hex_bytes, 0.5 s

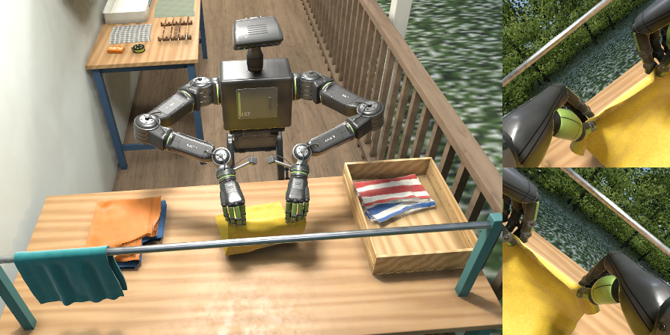R -65 1140 1023, 15 92 -37, 20 -39 -90, 2, tips 15 36 126, 20 52 126, 3 54 127, -13 47 121, -27 49 109. L 95 1142 1032, -12 92 -38, 10 39 92, 4, tips 18 -35 125, 21 -54 126, 4 -53 126, -13 -47 122, -28 -49 109. Base. Camera 2119, -2 66 75, 100 3 0

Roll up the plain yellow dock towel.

88579E4AC91F8347FFFFF80080080080080080080080080080080080080080080088B8674B06DE83F7E3FFF800800800800800800800800800800800800800800800800800800
